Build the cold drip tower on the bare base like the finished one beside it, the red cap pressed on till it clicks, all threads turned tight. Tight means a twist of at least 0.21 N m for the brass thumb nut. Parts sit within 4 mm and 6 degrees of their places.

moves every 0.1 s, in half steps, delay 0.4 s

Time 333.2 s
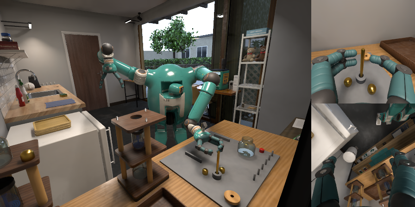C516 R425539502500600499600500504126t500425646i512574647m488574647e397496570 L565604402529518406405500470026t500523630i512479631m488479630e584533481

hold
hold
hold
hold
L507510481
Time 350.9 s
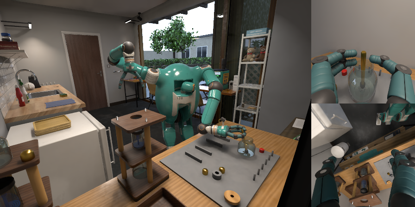C516 R460539495500600499597500523126t500425646i512574647m488574647e419496557 L619602438583487446445499416025t500522630i512479630m488479631e600553508

L497500501495500496500
hold
hold
hold
hold
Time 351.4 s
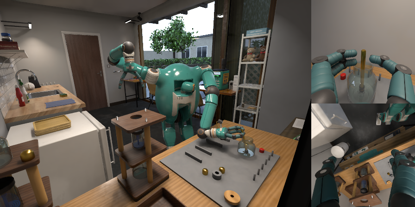C516 R460539495500600499597500523126t500425646i512574647m488574647e419496557 L618602439581474447445498416025t500522630i512479630m488479631e597561511

hold
L504500500
L507500499
hold
L501500498
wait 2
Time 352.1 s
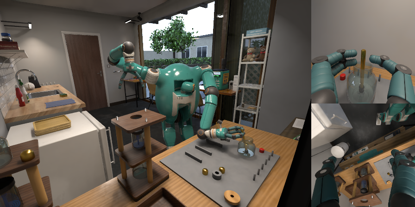C516 R460539495500600499597500523126t500425646i512574647m488574647e419496557 L618602439581473448445497416025t500522630i512479630m488479631e597561511

hold
Lt500494500i500505500m500505500
hold
Li500505500m500505500
Lt500497500i500505500m500505500
Lt500498500i500505500m500505500
Lt500497500i500505500m500505500
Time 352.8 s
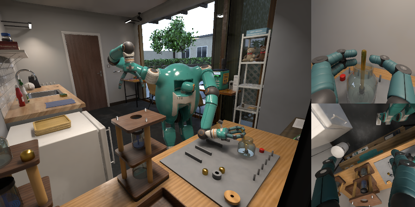C516 R460539495500600499597500523126t500425646i512574647m488574647e419496557 L619602439581473448445497416024t500521630i512480630m488480631e597561511

Lt500497500i500505500m500505500
Lt500496500i500505500m500505500
Lt500499500i500505500m500505500
Lt500500499i500501499m500501499
Lt500498497i500501498m500502498
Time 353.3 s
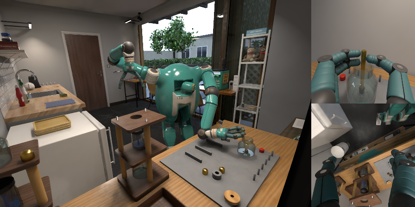C516 R460539495500600499597500523126t500425646i512574647m488574647e419496557 L619602439581473448445497416010t500515630i512488630m488488631e597561511

Lt500495497i500501498
Lt500496498
Lt500496498i500503499m500503499
hold
hold
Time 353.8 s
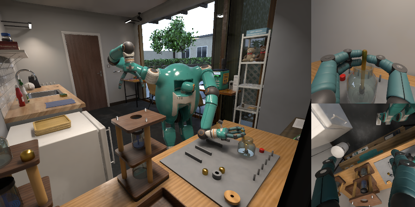C516 R460539495500600499597500523126t500425646i512574647m488574647e419496557 L619602439581473448445497416006t500514630i512491630m488491631e597561511

hold
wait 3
L503496499504500502500
L504494495506500505500
L508492493508500510500
L510494492511500514500
